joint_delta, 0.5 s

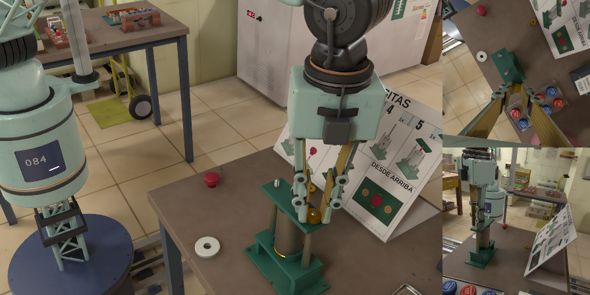R joints -23 47 67 0 66 57, 912 367 221, 0 0 -100, 57 82 0, 25. Torso joints 154. Camera 1270 -22 703, -71 41 -58, 51 86 -1

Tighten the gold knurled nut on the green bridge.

R499499502500499657494
